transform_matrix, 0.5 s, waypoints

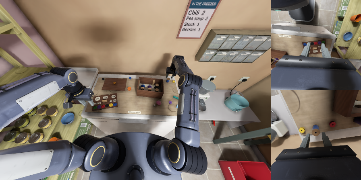R 713 -318 85, 14 -2 -99, 10 99 0, 42. L 293 290 262, 0 -1 -100, 0 100 -1, 38. Base. Head 2 53. Camera 47 3 737, 60 2 -80, 4 -100 0
right matrix: -0.985 0.103 0.139 0.713 0.102 0.995 -0.017 -0.318 -0.140 -0.002 -0.990 0.085; gripper: 0.042
left matrix: -1.000 0.003 0.000 0.293 0.003 1.000 -0.006 0.290 0.000 -0.006 -1.000 0.262; gripper: 0.038
base: 0.000 0.000 0.000
head: 0.036 0.926

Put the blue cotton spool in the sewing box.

right matrix: -0.985 0.103 0.139 0.712 0.102 0.995 -0.017 -0.318 -0.140 -0.002 -0.990 0.049
